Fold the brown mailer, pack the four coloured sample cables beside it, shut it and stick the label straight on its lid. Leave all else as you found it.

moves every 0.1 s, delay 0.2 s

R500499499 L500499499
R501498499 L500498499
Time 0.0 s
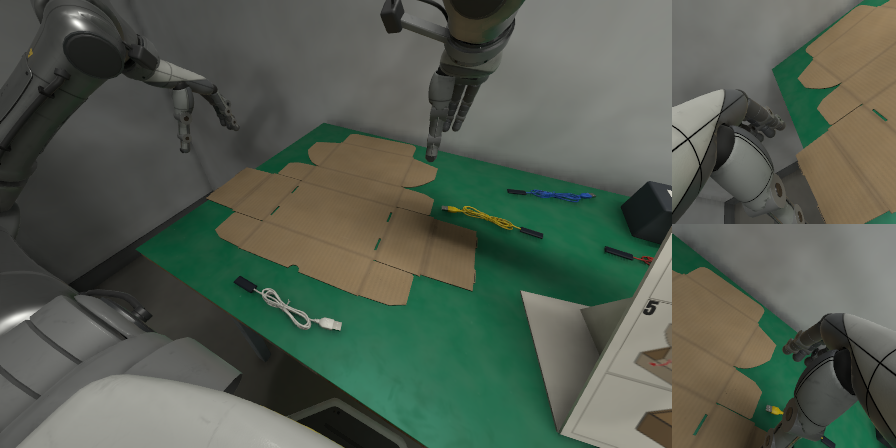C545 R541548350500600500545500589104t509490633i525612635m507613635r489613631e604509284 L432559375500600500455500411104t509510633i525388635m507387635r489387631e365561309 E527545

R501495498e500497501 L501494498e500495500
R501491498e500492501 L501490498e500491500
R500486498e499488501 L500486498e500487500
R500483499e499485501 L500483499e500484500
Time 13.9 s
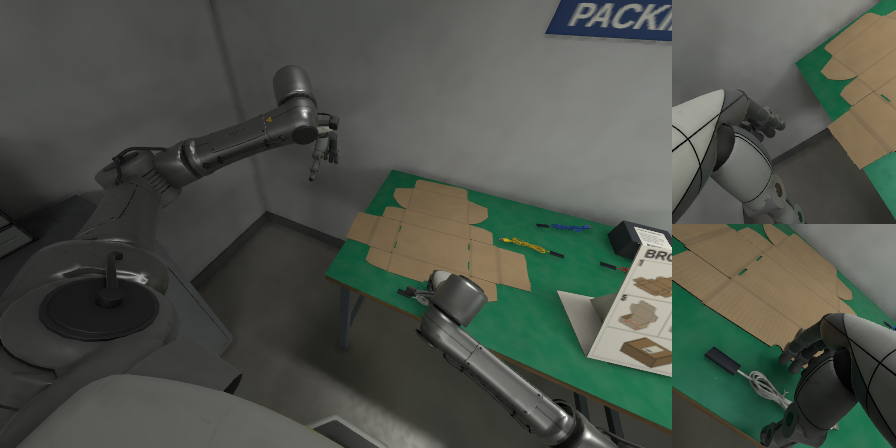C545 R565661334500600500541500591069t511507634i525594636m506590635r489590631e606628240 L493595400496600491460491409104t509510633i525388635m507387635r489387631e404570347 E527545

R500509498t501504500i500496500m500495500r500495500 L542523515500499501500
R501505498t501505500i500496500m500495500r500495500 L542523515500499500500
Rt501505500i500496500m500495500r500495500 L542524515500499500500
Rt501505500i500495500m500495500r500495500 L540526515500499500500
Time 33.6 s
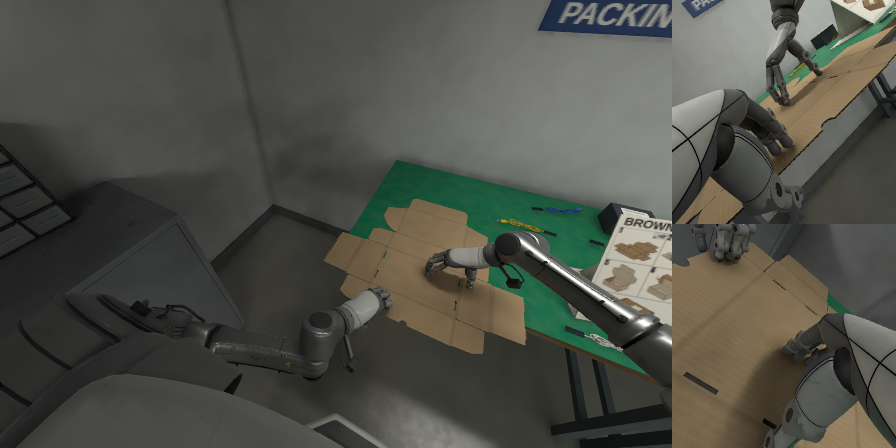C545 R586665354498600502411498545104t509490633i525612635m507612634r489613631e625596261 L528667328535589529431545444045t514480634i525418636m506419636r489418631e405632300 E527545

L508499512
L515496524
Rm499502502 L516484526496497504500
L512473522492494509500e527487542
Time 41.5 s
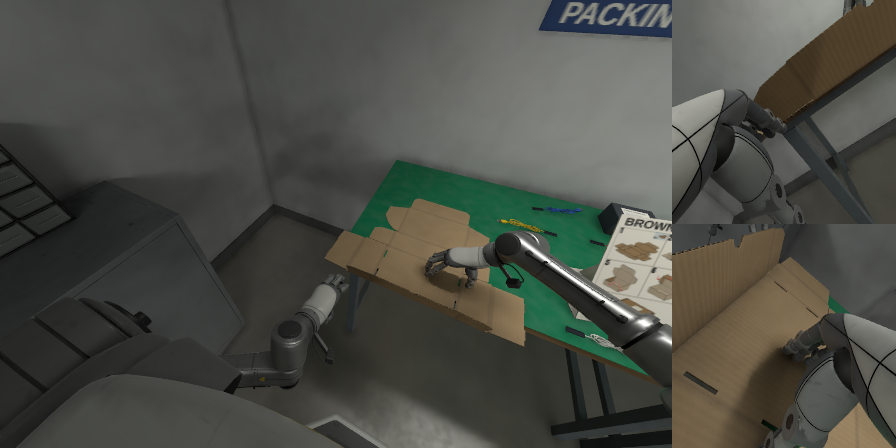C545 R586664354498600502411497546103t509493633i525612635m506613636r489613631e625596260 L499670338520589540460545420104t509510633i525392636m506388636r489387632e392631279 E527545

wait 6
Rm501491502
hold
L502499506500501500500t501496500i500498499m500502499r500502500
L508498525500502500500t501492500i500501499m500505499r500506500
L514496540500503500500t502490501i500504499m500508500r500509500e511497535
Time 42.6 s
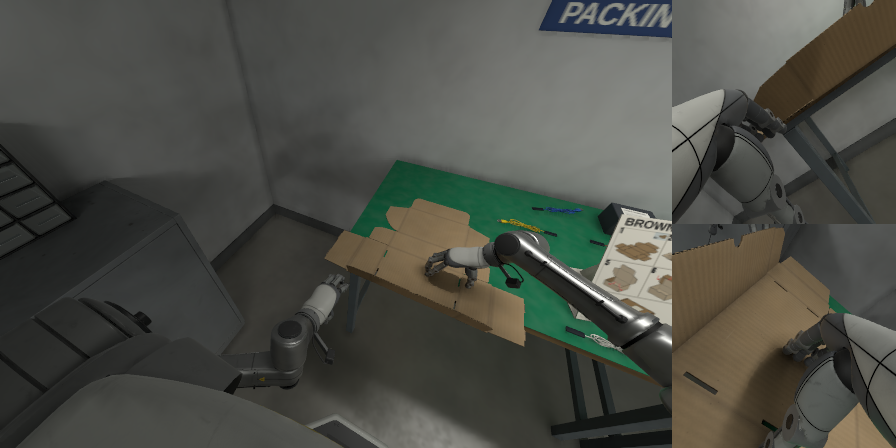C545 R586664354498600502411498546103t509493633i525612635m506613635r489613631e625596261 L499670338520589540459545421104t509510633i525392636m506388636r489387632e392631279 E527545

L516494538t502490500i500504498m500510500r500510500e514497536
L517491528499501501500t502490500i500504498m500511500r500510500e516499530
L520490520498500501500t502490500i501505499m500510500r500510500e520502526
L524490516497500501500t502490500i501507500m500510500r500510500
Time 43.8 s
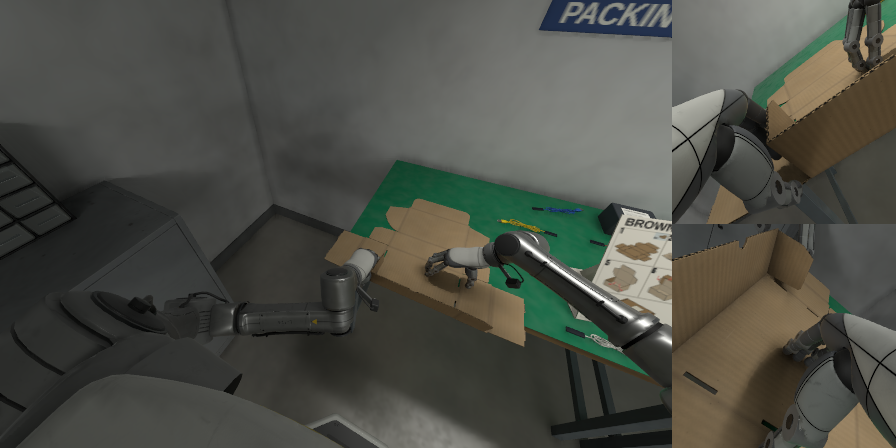C545 R586665354498600502411498546103t509493633i525612635m507613635r489613631e625596260 L525660357516595527455532417032t515473634i524422635m506427635r489425632e417633307 E527545

L511496492493501504500t500503500i500506500m500505500r500505500
L509497495496501503500t501493497i500503498m500501499
L508498496496500502500t502481493i500506497m500504498
L508499496496500502500t503472490i499512495m500505497
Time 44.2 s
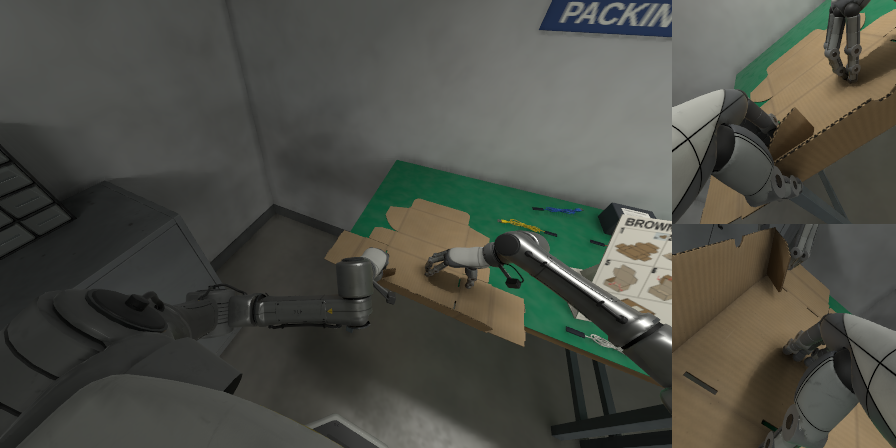C545 R586664354498600502411498546103t509493633i525612635m507613635r489613631e625596260 L530658353509598515452518414021t515471635i524432636m506435635r489435632e427633312 E527545

L508499497497500502500t502476492i499513496m500505498
Rm501491503 L509498497497500502500t500483494i499512496m500504499r500502500
L509498496496500502500t499486495i499511496m500505498
L510498496496500502500t499485494m500505498r500503500e512498507
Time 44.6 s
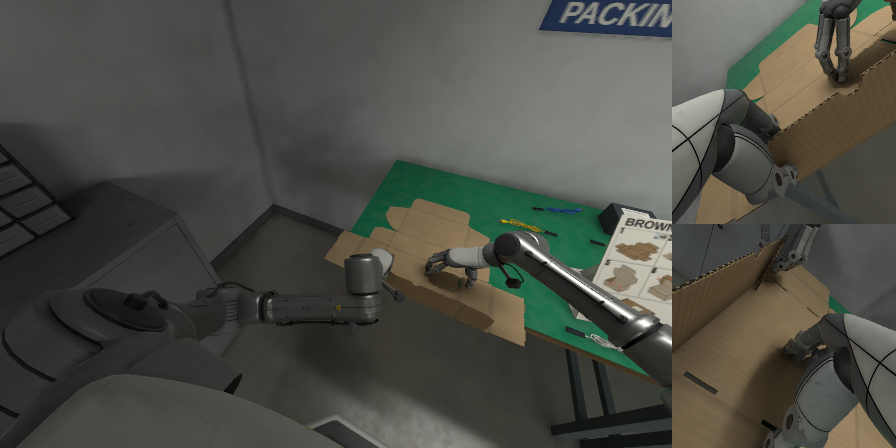C545 R586664354499600502411498545103t509493633i525612635m507612635r489613631e625596260 L532658351505599510452512413002t518457631i524438633m506439633r489436632e432634314 E527545

Rm500494502 L510498497497500501500t499485495i498510497m500505499r500503500
Rm500496501 L510498498497500501500t499485495i499509497m500504499
Rm500498501 L508498500497500501500t499486495r500502499
Rt500500501m500499501 L507499501497500501500t499487496i500504499m500502500
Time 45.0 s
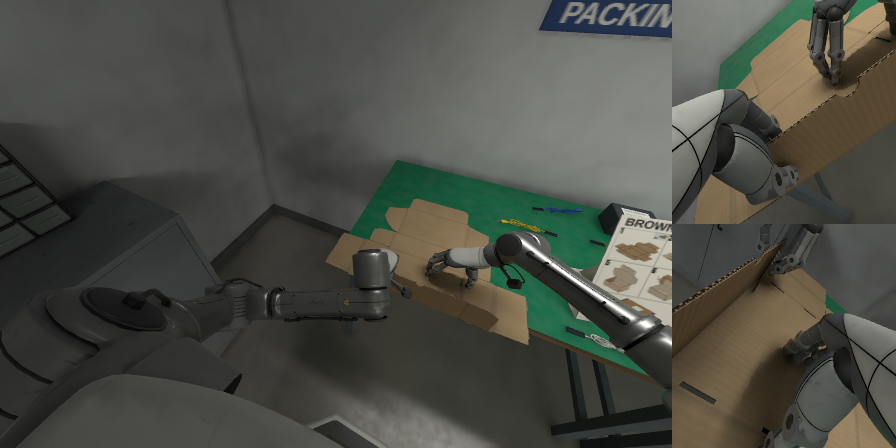C545 R586664354498600503411497545100t509493633i525612635m507608636r489613631e625596260 L535658350502600505452506412002t517459632i524439633m506442633r489440632e437633316 E527545

Rt500501500m499501501 L507499502497500501500t498490497i500502500m500501500r500501500
Rt500501500m499502501 L507499502t497493498i500501500
Rm499503501 L505499501499500500500t497495499i500499500m500500499
Rm499504501 Lt497497499i500498500m500499500
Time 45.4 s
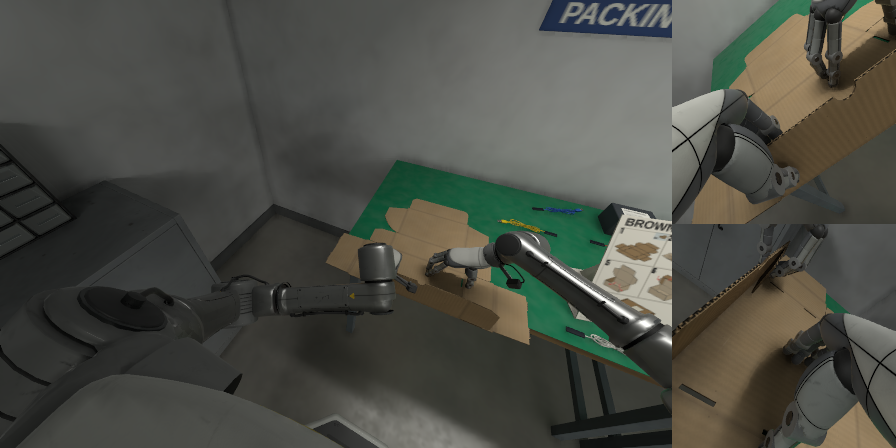C545 R586664354498600502411497545100t509493633i525612635m507607636r489613631e625596260 L537658351500600501452500412004t517461633i524439634m506442634r489441631e440632318 E527545

Rm499504501 Lt498498500i500498501m500498501
Rm499504501 Lt498498500m500499501
Rm499505501 Lt500500501m500496501r500499500
Rm499506501 Lt500499500m500496501r500495500
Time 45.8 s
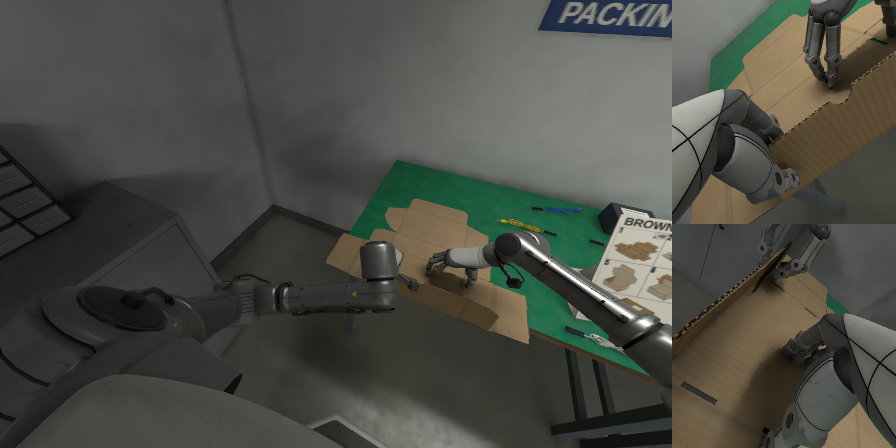C545 R586664354499600502411498545100t509495633i525612635m507609635r489613631e625596260 L537658351500600500452500412008t516463634i524437635m506440634r489441632e441632318 E527545

Lr500495500
Rm499507501
Rm499507501 Lt501497499
Rm499508500 Lt501496499
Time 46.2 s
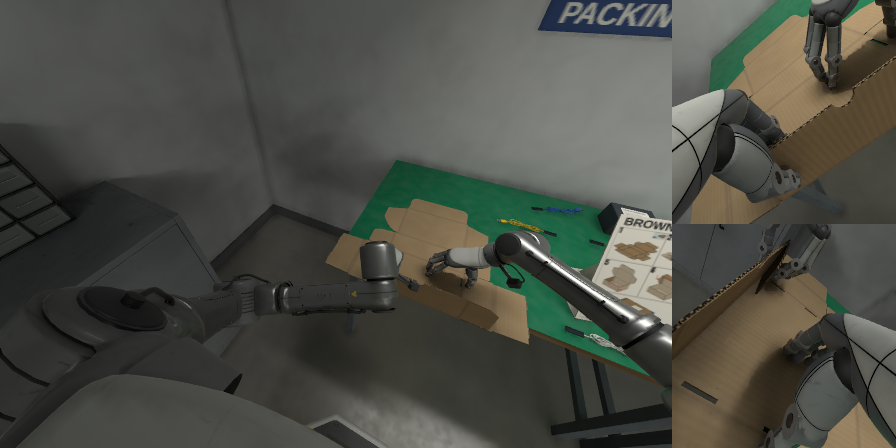C545 R586664354498600502411498545100t510495633i525612635m507610636r489613631e625596260 L537657351500600500452500412012t516465635i524437635m506437635r489437631e441632319 E527545

hold
Rm498509500 Lt501496499
Rm498510500 Lt501495499
hold
Rm498510499
Rm499510499 Lt501495499
Lt501498498i500497500m500497500r500497500
Lt500502498i500493500m500493500r500493500
Rm500504500 Lt499506498i500490500m500491500r500490500
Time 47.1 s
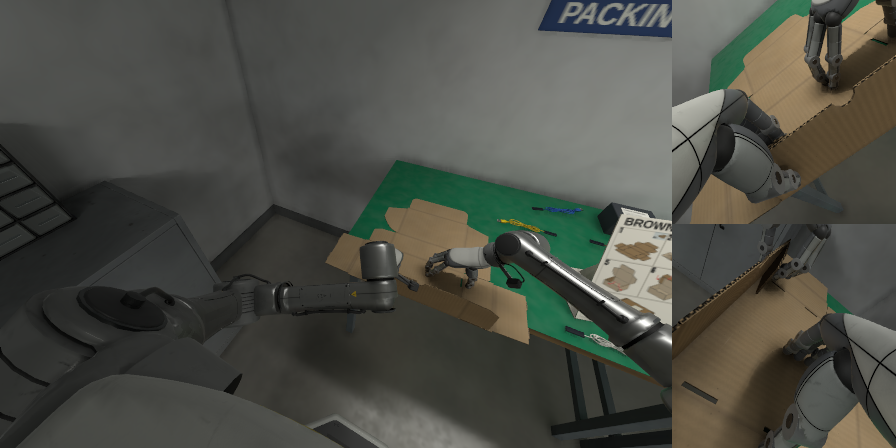C545 R586664354499600502411498545104t509494633i525612635m505616635r489613631e625596261 L537658351500600500452500412011t516464635i524437635m506436635r489436632e441632318 E527545

Rm500503500 Lt498511499i500489500m500489500r500490500
Rm500502500 Lt498513499i500488500m500489500r500489500
Lt498512500i500490500m500492500r500492500
Rm500501501 Lt499509500i500494500
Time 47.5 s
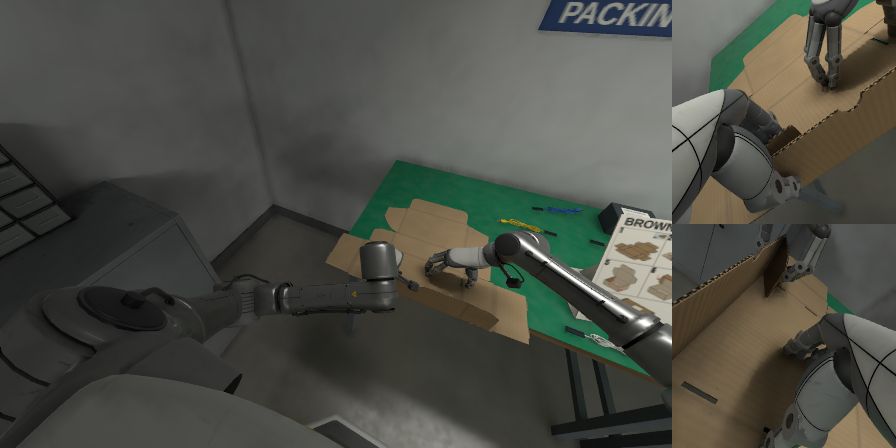C545 R586664354499600502411498545104t509494633i525612635m506616635r489613631e625596260 L537658351500600500452500412029t515472633i524426635m506427635r489426632e441632318 E527545

R500508498m500500501 Lt500502501i501500500
L500495500500501500500t500498501i500499500
Rm500499501 L502483500t501492501i500502500m500501500r500504500
L504473502500503500500t501488499i499505499m500503499r500505500
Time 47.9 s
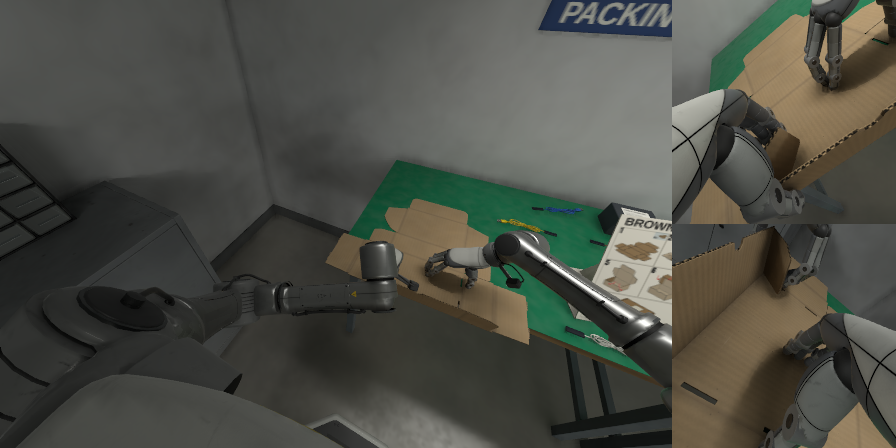C545 R586665354499600502411498545104t509494633i525612635m506616635r489613631e625596260 L537658351500600500452500412050t513484633i525417635m506419635r489418632e441632318 E527545

Rm500498502 L504468504500505500500t501485498i500507499m500504499
Rm500497502 L502471509500509500500t500490499i500504500m500502500e500484521
L498481516500515500500t500495499i500502500m500502500r500503500e487480523
R500505497m501496501 L493492523500521500500t499508501i500496501m500496501r500495500
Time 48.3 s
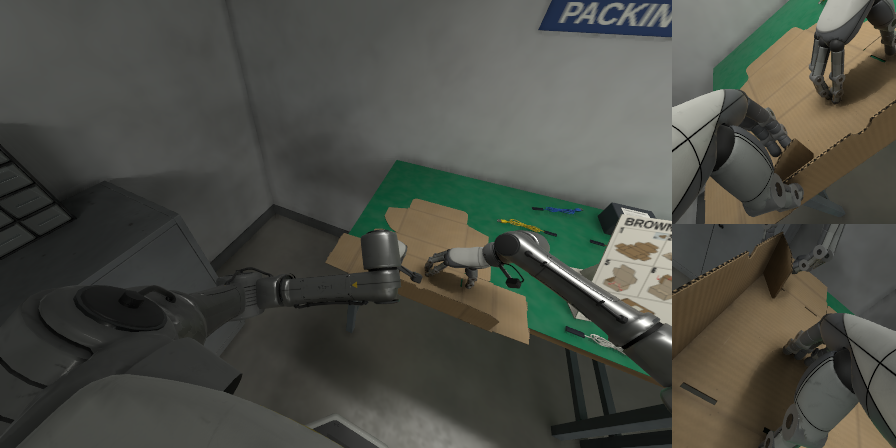C545 R586665354499600502411498546104t509494633i525612635m506616635r489613631e625596260 L539648351500600500449500414038t514475633i524421635m506421634r489423632e443630322 E527545

R500496497 L490497525500523500500t498510501
R497490491498500497500m501495501 L490498524500523500500t499508501
R491487477499500495500t500498500 L490497523500523500500m500499500
R486489464500499494500t499496500m499500500 L490497523500524499500
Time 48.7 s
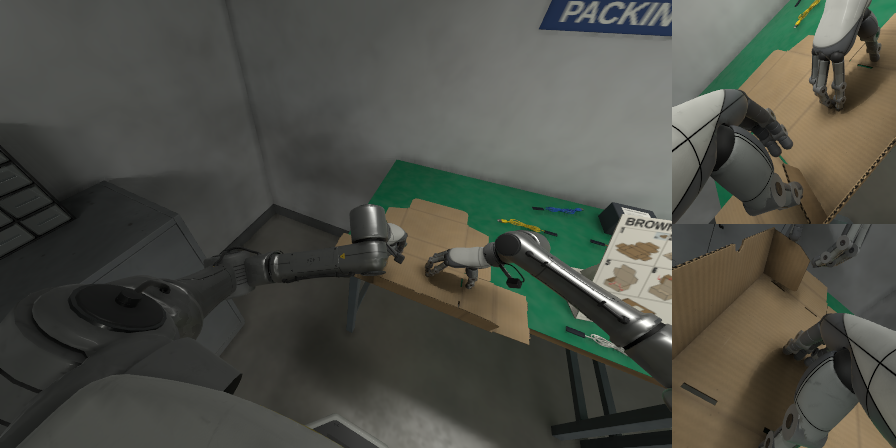C545 R586664353499600501411499545103t509494633i525612635m506614635r489613631e625595259 L537643359500600500427500431043t514478634i524420635m506419635r489420632e435621330 E527545

R484493459500499493500m500501499e516494477 L489497523500524499500
R485498464500499493500 L490500528500522496500t500499500
R490505476501500495500 L493508540501518489500
R495510487503500497500m500501500 L495515550503515482500
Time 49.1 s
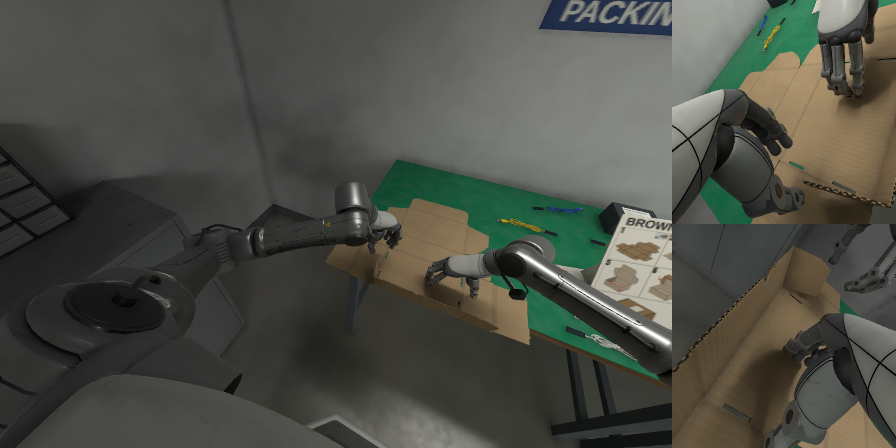C545 R581660340508600501411507545104t509490633i525612635m506612636r489613631e632593251 L533643369499600501408500461046t513481634i524419635m506418635r489418632e426609338 E527545

R497510493505500497500 L494519554504514479500
R497507495508500496500 L494519552504513478500e508499504
R498506496510500495500 L494519549504511477500e523508503
R499507496510500495500 L497521541503510476500e537517499
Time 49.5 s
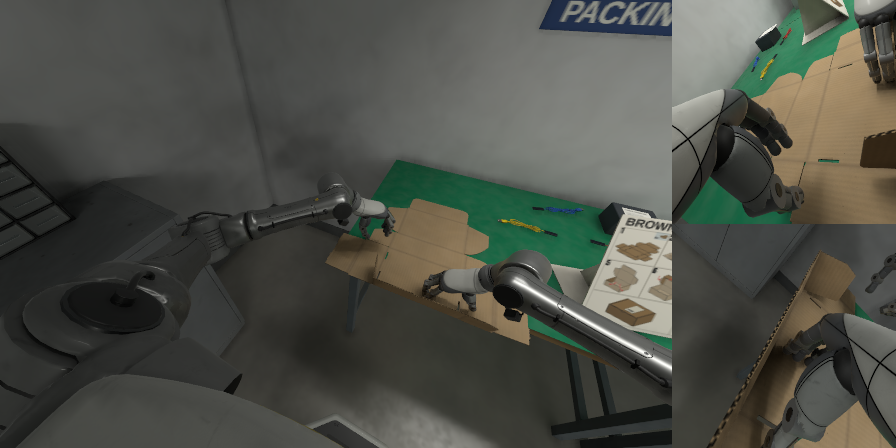C545 R579663333514599505411510545104t509490633i525612635m507612635r489613631e633596244 L532648388521598501403521485045t514480634i525419635m506418635r489418632e422604340 E527545

R499506496509500495500 L500524529502507476500e548521496
R499505496507500495500m500502500 L502522515501505479500e547515497
R499503498504499497500 L502513504501502488500
L504503498
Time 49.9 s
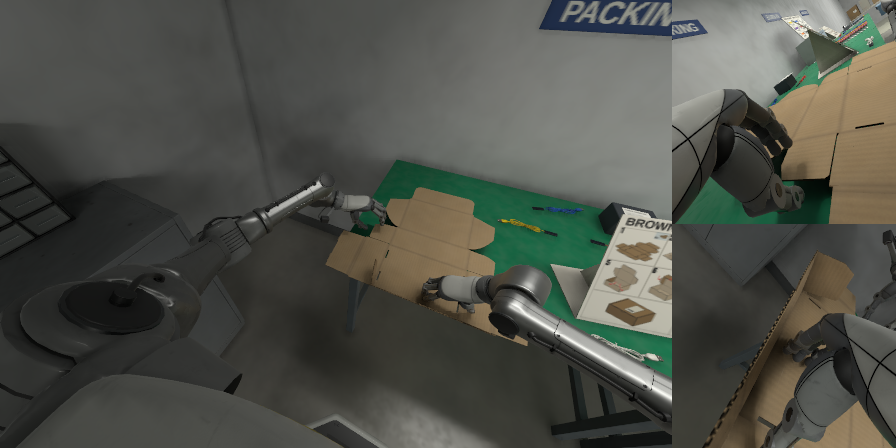C545 R578665333521596519412509547104t509490633i525612635m506612635r489613631e633601238 L532657406553585499415553500045t514480634i524419635m506418635r489418632e435610340 E527545

R500501499500500499500 L510499494
Rm501503501 L516499491
L518499490
R501500500497500501500 L516499491500500500500
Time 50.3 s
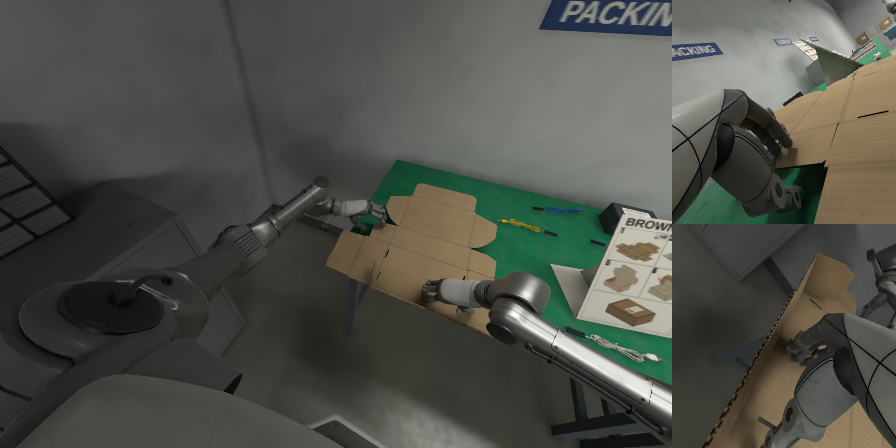C545 R578665333523595523412509547104t509490633i525612635m506612635r489613631e633602236 L535660406562579499421562502045t514480634i525419635m506418635r489418632e442612339 E527545

R502497502491500503500m501503500 L509500494
R502494504486500505500
R502491505484500507500
R503489508486501507500
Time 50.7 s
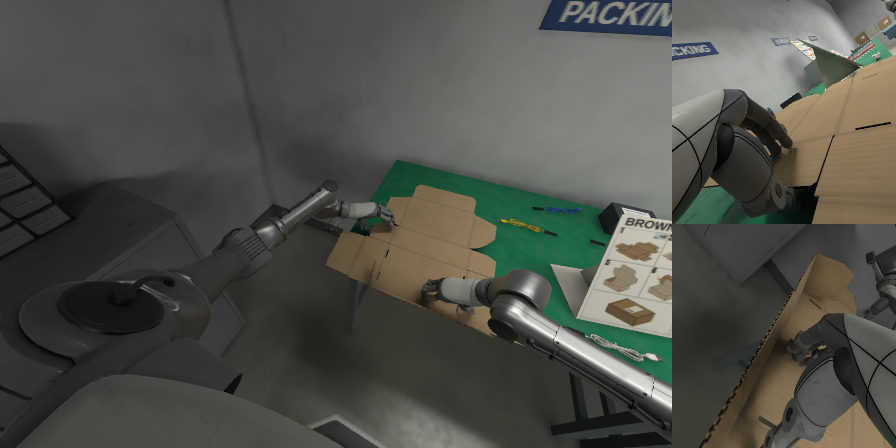C545 R578665333520596519412509546104t509490633i525612635m507613636r489613631e633600239 L541660403562579499421562502046t513481634i525419635m506418635r489418632e443614338 E527545

R505487515492504507500 Lt500499500
R508490523497507506500m500500499
R510497530500510506500m500499500
R510504532501510507500m499498500
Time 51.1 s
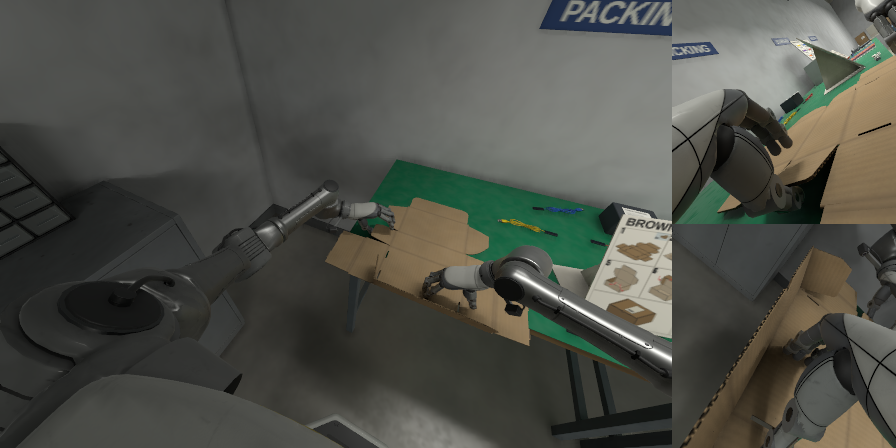C545 R579661336510599501412509547104t509490633i525612635m507615636r489613631e633593247 L541660403562579498421562502046t514480634i525419635m506418635r489418632e443614337 E527545

R508509525501508505500
R506512515501505503500
R502512506501503501500
R500511500
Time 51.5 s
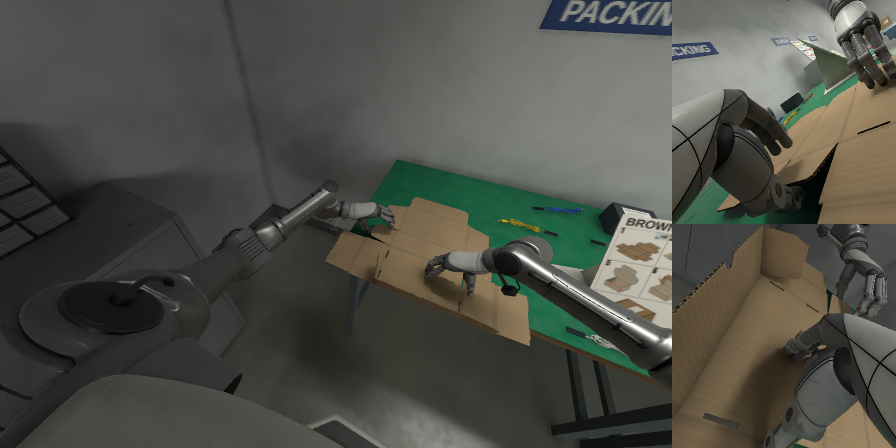C545 R583662348501600499418501558104t509490633i525612635m506613635r489613631e629595253 L541660403562579499421562502045t514480634i525419635m506418635r489418632e443614337 E527545

R500510498
hold
hold
Lt500499499
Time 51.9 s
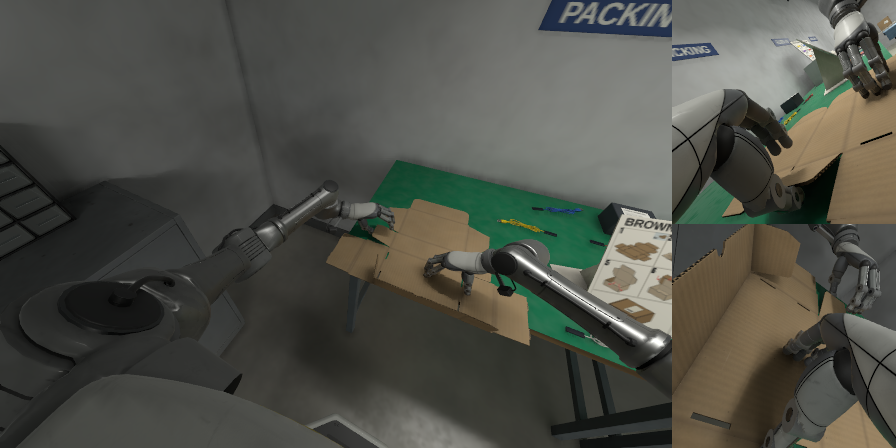C545 R584665351499600502420498560104t509490633i525612635m507612634r489613631e628597254 L541660403562579499421562502046t514480634i525419635m506418635r489418632e444614338 E527545

Rm498501502 L501498500500501501500
L508490499500503507500t500498500
Rm498502502 L516481498501506514500
L521478495502508517500
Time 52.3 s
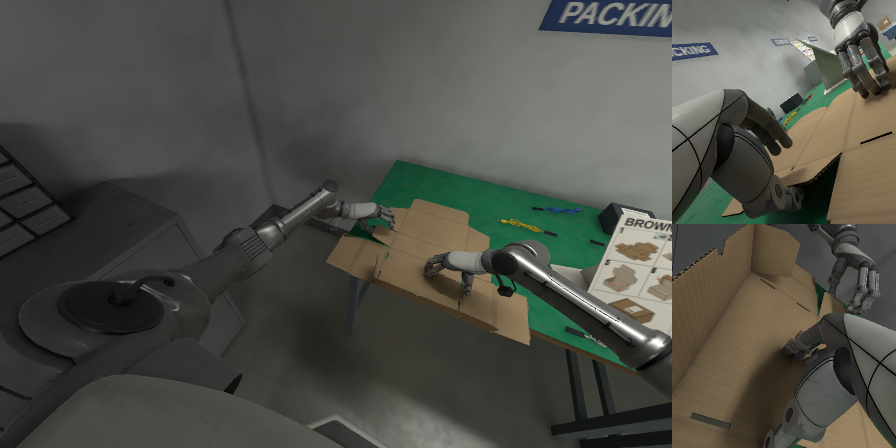C545 R584665351499600502420497560104t509489633i525612635m508612634r489613631e628597254 L541660403561579498421561503045t514480634i525419635m506418635r489418632e444613338 E527545

Rm497502502 L521482491502508518500
Rt500501500m497503502 L522486489503508518500e520472518
L524489488503508518500
L525494487503507518500
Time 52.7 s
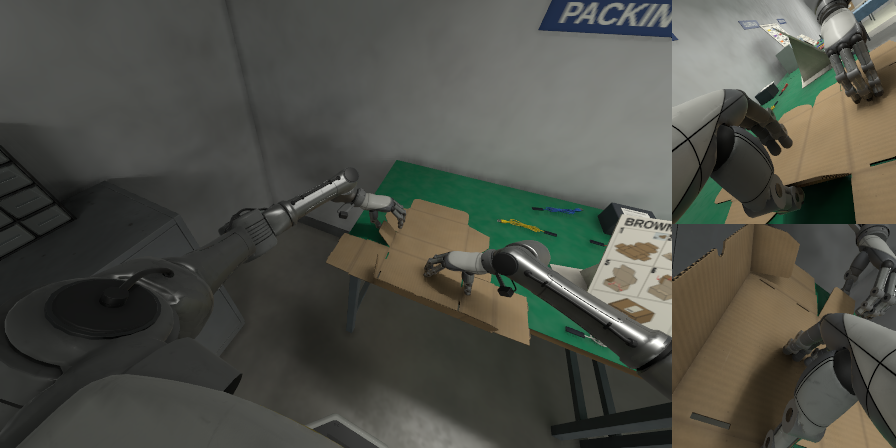C545 R584665351498600503420497560104t509489633i525612635m508612635r489613631e628597254 L548653401542591495410542512046t513480634i524419635m506418635r489418632e448604346 E527545

Rm497503501 L526498486504507517500
Rt500502501m496503501 L527505485505509516500
L529510483504509515500
L527516484503507510500
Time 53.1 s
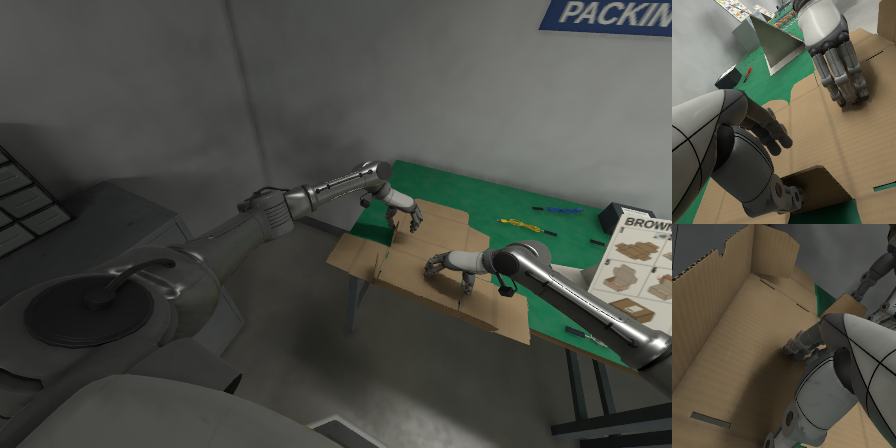C545 R584664351498600503420497560104t509489633i525612635m507612635r489613631e628597254 L557651396516599496404517524046t513480634i525419635m506418635r489418632e461594351 E527545

L522521487502505505500
Rt500501500m496503501 L515521490501503502500t500497499
L509517494
L504510498
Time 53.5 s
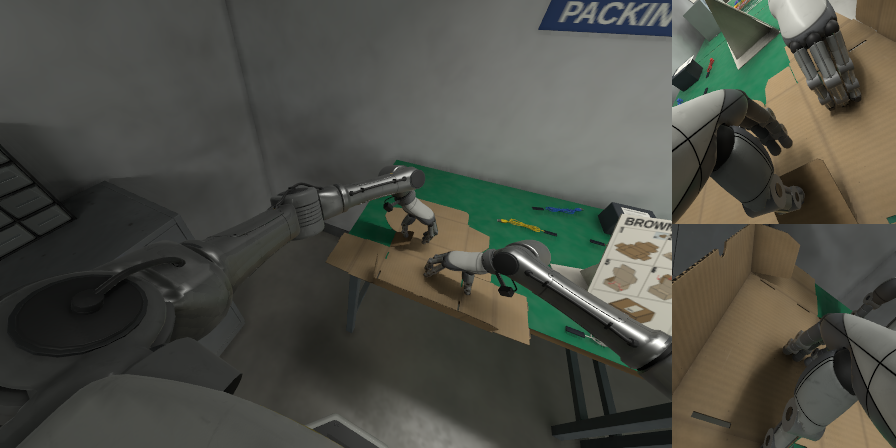C545 R583664351498600503420497559104t509490633i525612635m507612635r489613631e627597254 L568658390501600500406501535046t514480634i524419635m506418635r489418632e479590348 E527545

Rm496503501 L501504499t500499500
hold
L498499500
Rt500502500 L494491502t500500501
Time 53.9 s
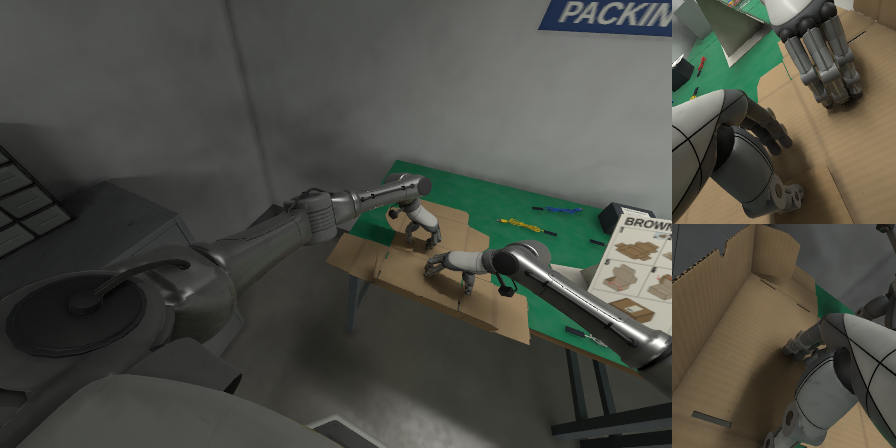C545 R583664351498600503420497559104t509490633i525612635m507613635r489613631e627597254 L570662389500600500407500536044t514479633i524419635m506418635r489418632e484591345 E527545

L489482505
Rt500503500m496503501 L485480507500498500500t500501500
L485482508500497500500t500501500e482493509
Rt501504501 L490490505t500501500e490494505
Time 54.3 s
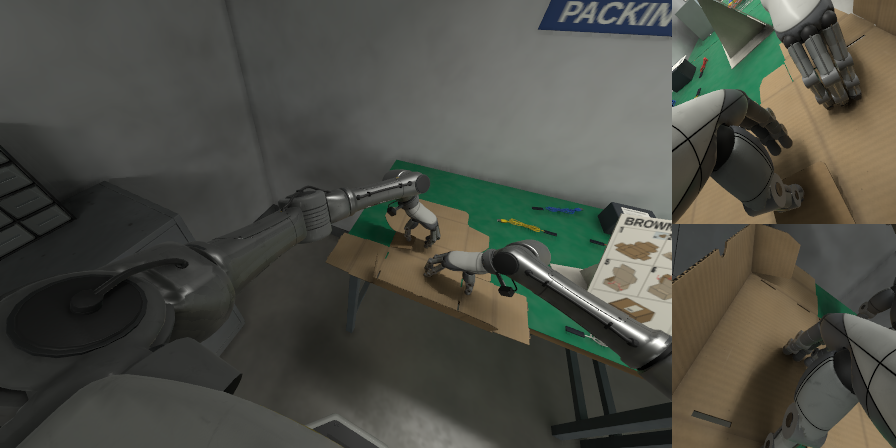C545 R583664351498600503419497559104t509490632i525612635m507613635r489613631e627597254 L568658389500600500407500536044t514478634i525419635m506418635r489418632e480591347 E527545

L496496502t500501500
L499500500
hold
Rm495503501
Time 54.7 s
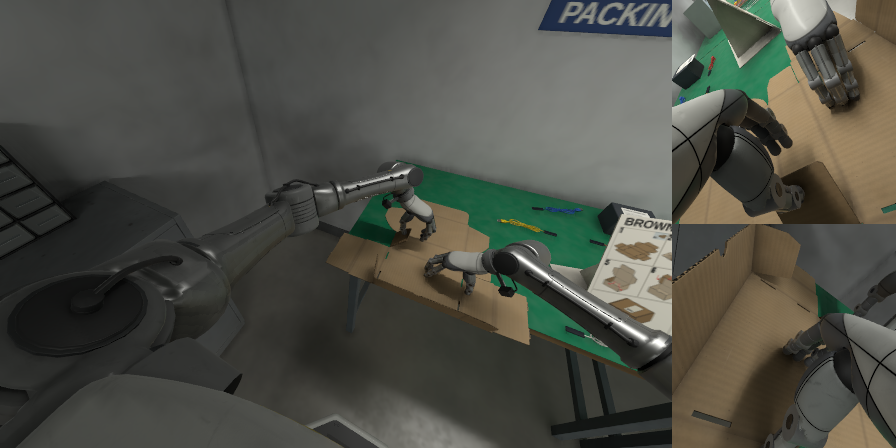C545 R584665351498600503419497559104t509491632i525612635m507613635r489613631e628597254 L565654392500600501406500533045t514479634i525419635m506418635r489418632e474589350 E527545

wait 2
L498501501
hold
Rm497502501
Rm497501501
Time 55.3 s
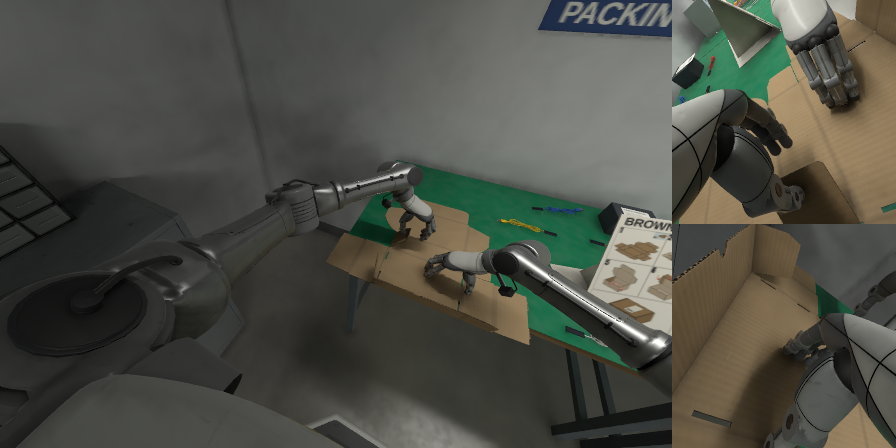C545 R584665351498600502419497559104t509491632i525612635m506614635r489613631e628597254 L564654392500600500406500533045t514480634i525419635m506418635r489418632e474589350 E527545

hold
R501502498497502498500 L496491493500501500500t499503500i500497500m500497500r500497500
R504489496497505498500m498500501 L491476479500505500500t499507500i500493500m500493500r500493500
R509482494498510498500 L485475466500503500500t498510500i500490500m500490500r500490500
R515483489499517498500t500498500m502498500 L482488454499496500500t498511500i500489500m500489500r500489500
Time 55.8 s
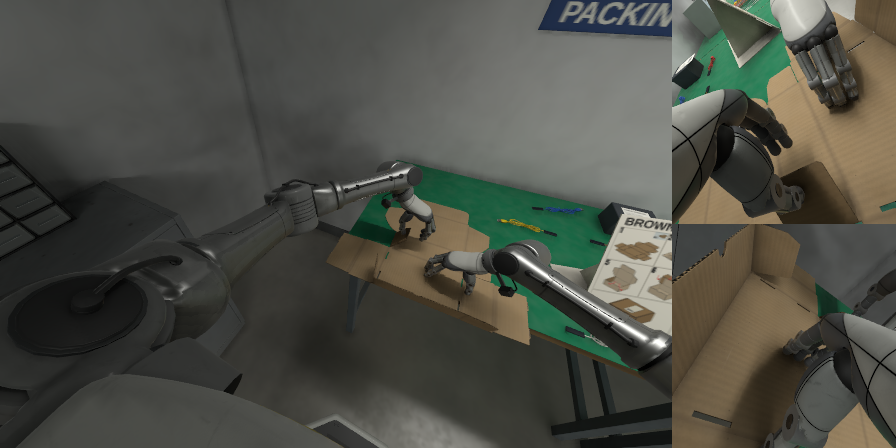C545 R584664350498600502420498560104t509492633i525612635m505615635r489613631e628597254 L564653391500600501406500534047t513481634i525418635m506418635r489417632e472589350 E527545

R519490485500522499500t499497500m503498499 L481505449499492499500t499508500i500492500m500492500r500492500
R521493485500524500500 L483519453499492499500
R522494485500524500500t500499500 L486532463499494500500
R521496484501524500500 L489542475e488523487
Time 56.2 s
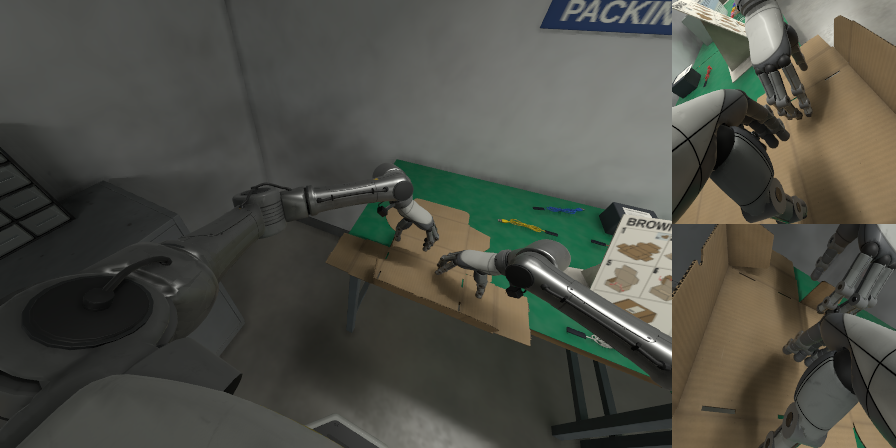C545 R590659346500600500436500577104t509491633i525612635m505613636r489613631e633596245 L557648373500600501405500531071t511493634i525405636m506405635r489405632e453594350 E527545

R519496482501524500500 L493539485
R517496478501524500500 L496527493
R514496474502523499500 L498514497
R512498471502523499500 L497510498i500499500
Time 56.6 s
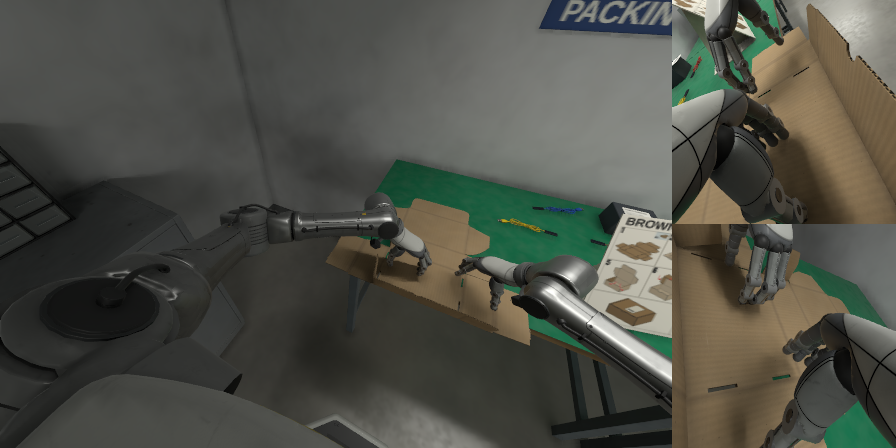C545 R599656340500600501467499594104t509490633i525612635m506613635r489613631e635600232 L553663362500600500403500526074t511494634i525404636m506404635r489403632e446603345 E527545

R510500469502523499500
R508501466503523499500 Li501499500m500499501
R506501464503524499500 Li501498500
R506501462503524499500
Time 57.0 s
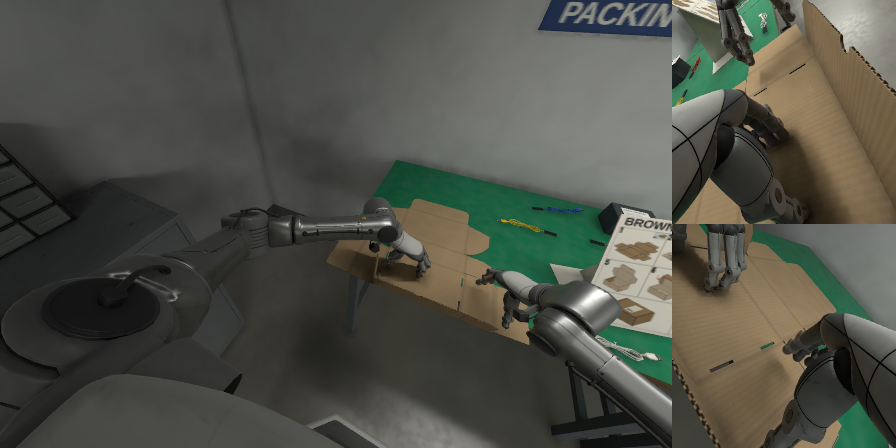C545 R605655328501600504501496600104t509490633i525612635m506613635r489613631e633608217 L553664362501600501404501526074t511494634i524405635m506404635r489403632e446604345 E527545

R501504460506521498500 Lm501498501
R493511455510516496500e471523448
R484517453513510494500
R478520454515505493500 Li501497500
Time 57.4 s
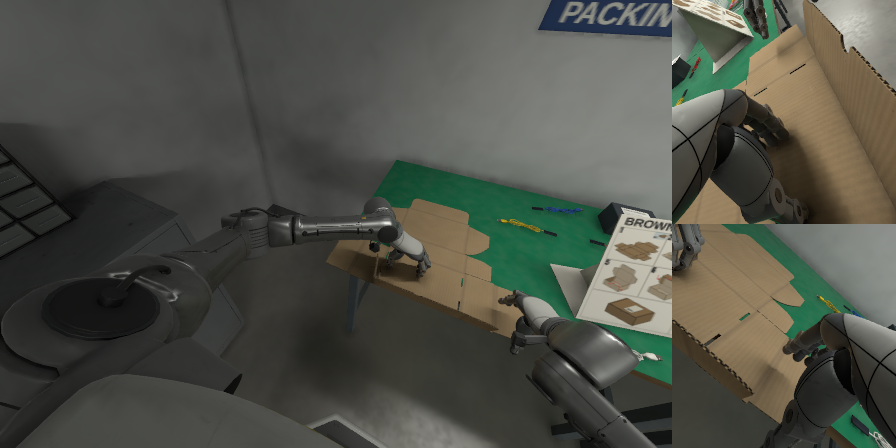C545 R608655313504599511535488593104t509490633i525612635m506613635r489613631e625618200 L553664362501600501403501526074t511494634i525405635m506404635r489403632e446604345 E527545

R473523458515503492500e445520437
R470524463514502492500e440517444 Lm500498501
R466522479511500494500e445518465 Lt500501499m500498501
R464519501506500497500e458521496 Lm500497501
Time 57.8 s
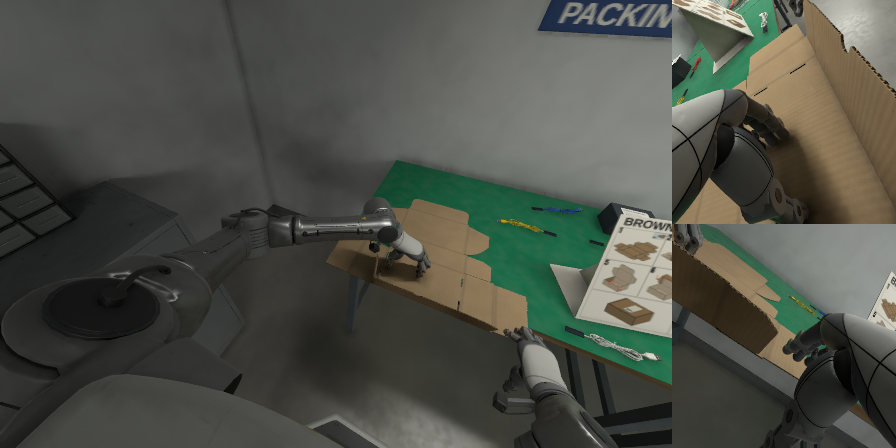C545 R600662295515594531542465584104t509490633i525612635m506613635r489613631e606627173 L553664363501600501403501526074t511494634i525404635m507404635r489403632e446604346 E527545

R472513513e475518512 Li501497500
R486505510 Lt500501500
Lt500501501m500498502
R500500499500499500500
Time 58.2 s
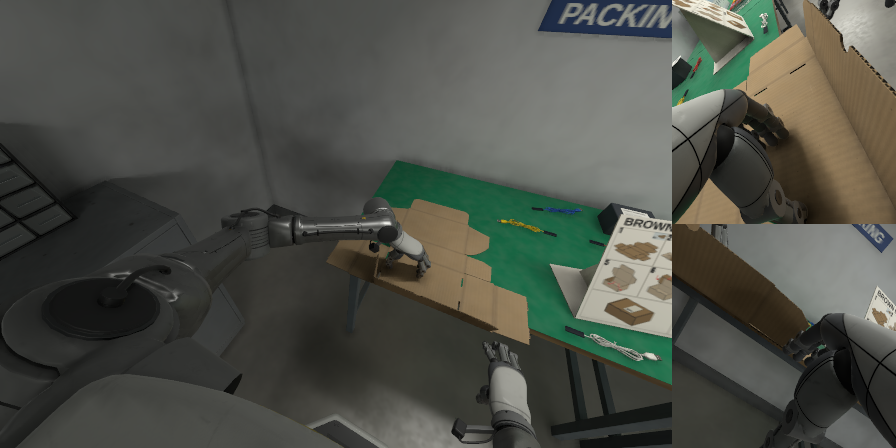C545 R588670293521589541541454579104t509490633i525612635m506613635r489613631e589635167 L553665363501600501403501526075t511494633i525404635m506403635r489403632e447605346 E527545

hold
Li499501500
R505499510t501506500i500497500m500496500r500496500 Li499502500m501496502
R514498527500499500500t501509500i500493500m500493500r500493500
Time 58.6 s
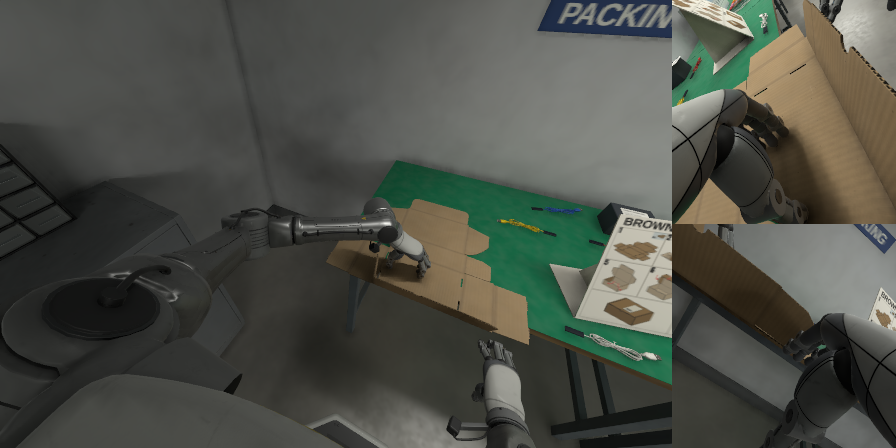C545 R586670293521589541540454579104t509490633i525612635m506613635r489613631e588635168 L553664363501600501403501526076t511495634i526401635m506405635r489403632e447605346 E527545

R518496535499499500500t502511500i500491500m500490500r500490500
R515493532498499501500t502510500i500492499m500490500r500490500e521502534 Li500501500m501496501
R509491528t502510500i500493499m500490500r500490500e519501532
R504490528498500501500t502510501i500492500m500490500r500490500 Lm501495501
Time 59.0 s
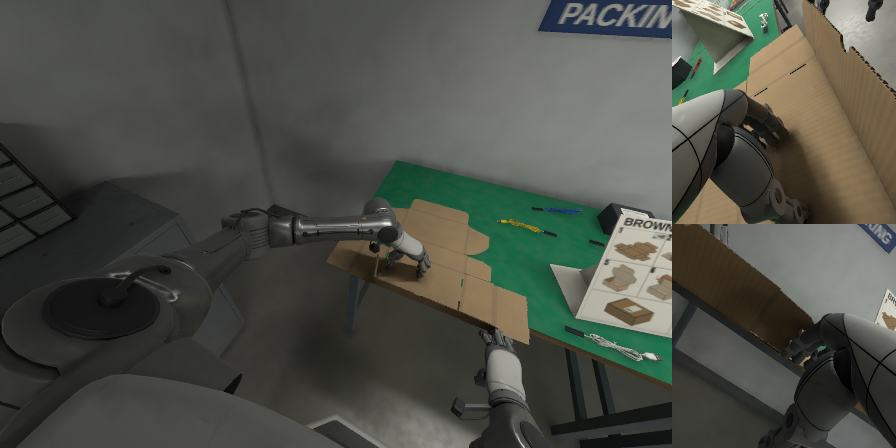C545 R591669302520589541540455580089t510499633i525604636m506605635r489606631e592637177 L554664363501600501403501526075t511495634i525403635m506405635r489403632e447605346 E527545

R499490529497500501500t502511501i500491500m500490500r500489500
R493490529497500501500t502511500i501491500m500489500r500489500
R488490526497500501500t502509500i501490500m500489500r500489500 Lt500500501
R483489522497500501500t501509500i501490500m500489500r500490500 Lm501494502
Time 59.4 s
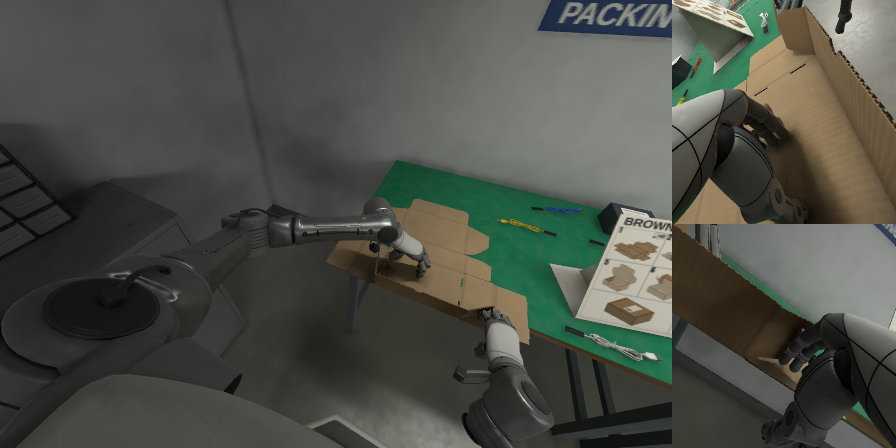C545 R594666314518591538540458581064t512512634i524592635m506592635r489592631e598638191 L553664363501600501403501526075t511495634i525403635m507404635r489403632e446605346 E527545

R481488518495500503500t501509500i500490500m500489500r500490500
R480488515491500505500t501509500i500490500m500489500r500489500e500501537
R480490511488500505500t501509500i500490500m500489500r500489500 Lt500500499i500502500m500499500
R482492508488500505500t501509500i500489500m500490500r500489500 Lt500495500i500505500m500502500
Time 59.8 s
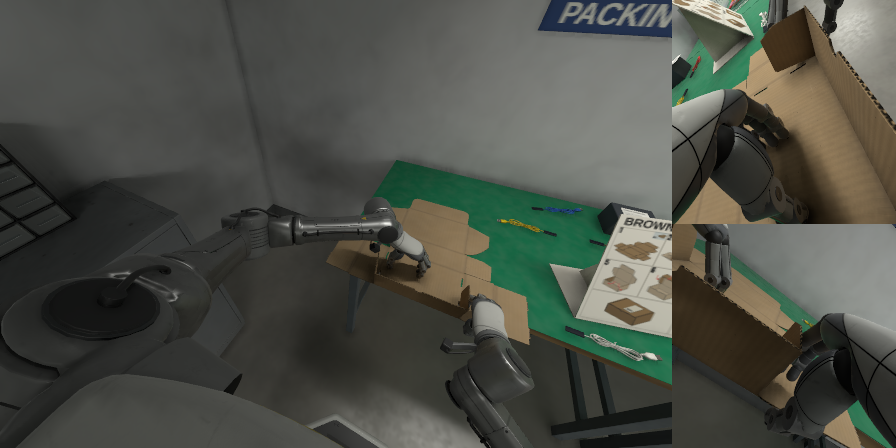C545 R587661324516593533541463583038t514524634i525579635m506577635r489578631e596640204 L553664363501600501403500526074t511494635i525404635m507404635r489403632e447604346 E527545

R486494505490499504500t501508500i500501500m500495500r500495500 Lt500489500i500507500m500503500
R489496504493499503500t500503499i500498499m500500499r500496500 Lt500490500i500505500
R492498504496500502500t501513495i499493497m500498498 Lt500493500i500504500m500501500
R493498505497500502500t502521491i499484495m500495497 Lt500495500i500502500
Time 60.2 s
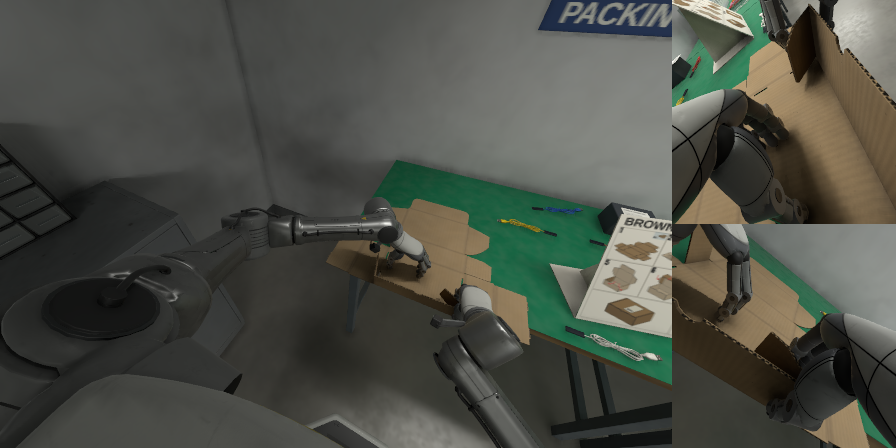C545 R580658327509598518543480588019t515532635i525569636m506565635r489566631e596640217 L553664362501600501403500526074t511495634i525404635m506405635r489403632e447604345 E527545

R493499505496500502500t502524490i499485495m500494497 Lt500496500
R493499505496500502500t501520493m500495499r500499500 Lt500497500i500501501m500500501
R492498505497500502500t500516494i499491497r500498500 Lt500498500
R489498506497500502500t500517494m500497500
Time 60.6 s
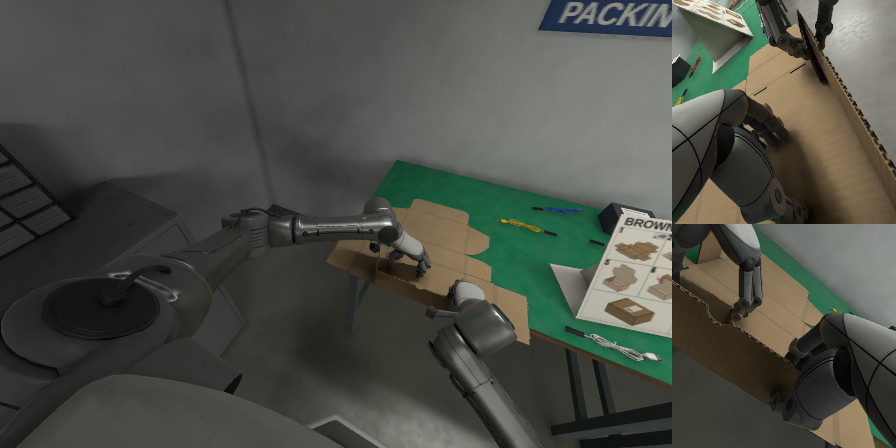C545 R577658328506599512544487589004t517542631i524562633m506561632r489564631e594640222 L553664363501600501403500526074t511495634i525404635m506404634r489403632e447604346 E527545

R489499506496500502500t500517494i498489497m500495499r500497500 Lt500498500i500499500
R490499506497499502500t499516494r500497500
R492499507497499502500t499516495i499490497r500497500
R493499507497500502500t499513496i500493498
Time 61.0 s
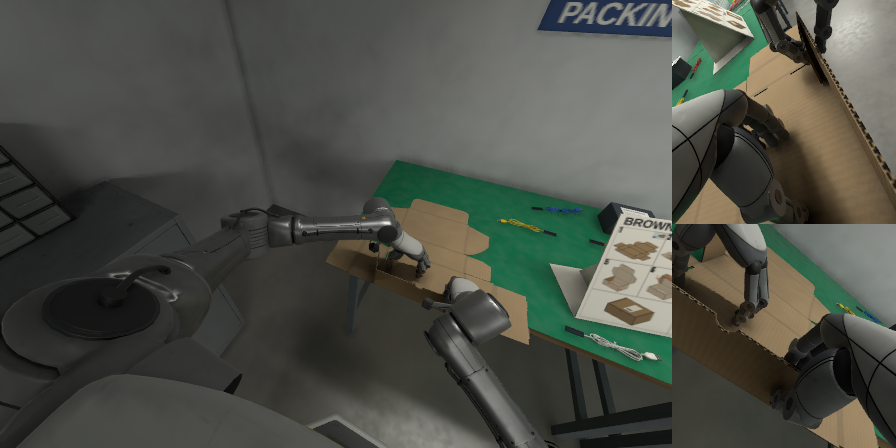C545 R574658329504600506545493589004t517541632i524562634m506560634r489561631e592640227 L553664363501600500403501526074t511496634i525405636m506405635r489403632e446604346 E527545

R494499507497500502500t498511497i500495499m500498499
R496499506t498508497i500497499m500499499
R498499505499500501500t497505498i501499500m500501500
R499499503499500501500t497503499i501501500
